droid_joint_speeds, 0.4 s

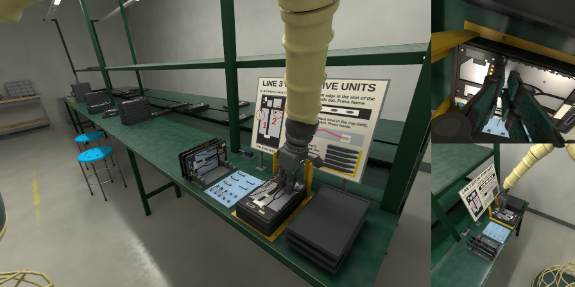R joints 117 34 9 89 -29 -31 -79, 768 -438 71, 3 16 -99, -98 21 0, 8. Torso joints 725. Camera 192 -614 503, 71 57 -41, 59 -80 -9

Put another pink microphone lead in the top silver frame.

[0.03, 0.00, -0.01, 0.01, 0.00, -0.01, 0.01, 0.92, 0.000]
